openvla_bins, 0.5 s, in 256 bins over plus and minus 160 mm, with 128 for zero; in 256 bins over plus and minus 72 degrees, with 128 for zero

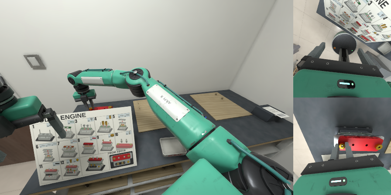R -373 67 649, 1 84 55, 94 -19 27, 20. L -294 120 254, 0 84 55, 85 -29 45, 110. Base. Head -32 33. Camera 558, 0 -84 -55

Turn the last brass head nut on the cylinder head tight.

128 128 128 128 208 180 0 128 128 128 128 128 128 255 128 128 128 128 128
